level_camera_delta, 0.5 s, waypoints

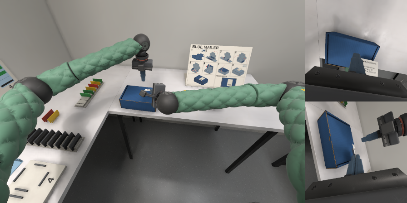R -1 420 533, -28 40 87, 8 -90 44, 0. L -57 425 660, 0 100 0, 99 0 -14, 0. Base. Head -7 42. Camera 1385, 0 68 73, 100 0 0

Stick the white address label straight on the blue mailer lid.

R436500551503501500500 L500499499 B500500500 E500500
